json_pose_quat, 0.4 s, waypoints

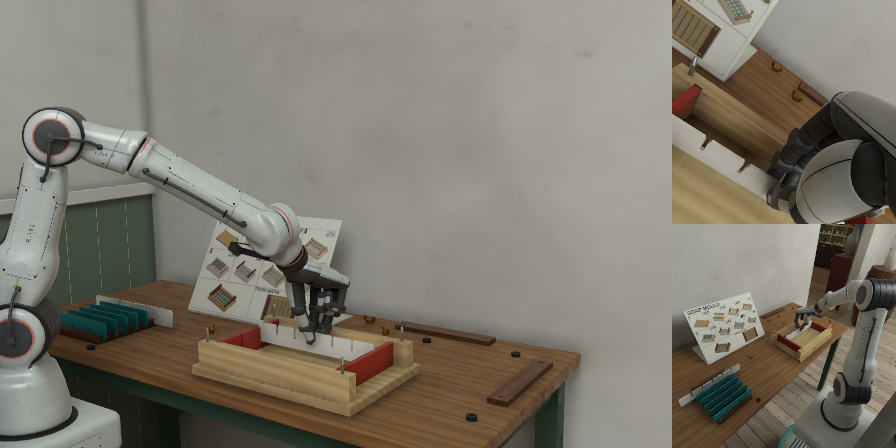R 524 -314 82, 7 1 -100, 100 -1 7, 0, tips 21 58 176, 33 76 178, 9 77 177, -14 61 79, -31 59 72. Base. Camera -674 -1200 558, 81 56 -16, 56 -83 -2
{"arm": {"position": [0.524, -0.314, 0.082], "rotation": [0.020, 0.711, 0.703, 0.029], "gripper": 0.000, "thumb": [0.021, 0.058, 0.176], "index": [0.033, 0.076, 0.178], "middle": [0.009, 0.077, 0.177], "ring": [-0.014, 0.061, 0.079], "little": [-0.031, 0.059, 0.072]}, "base": [0.000, 0.000, 0.000]}

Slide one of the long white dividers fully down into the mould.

{"arm": {"position": [0.524, -0.314, 0.065], "rotation": [0.023, 0.713, 0.701, 0.027], "thumb": [0.025, 0.089, 0.163], "index": [0.030, 0.060, 0.171], "middle": [0.008, 0.061, 0.168], "ring": [-0.014, 0.060, 0.079], "little": [-0.030, 0.059, 0.072]}}
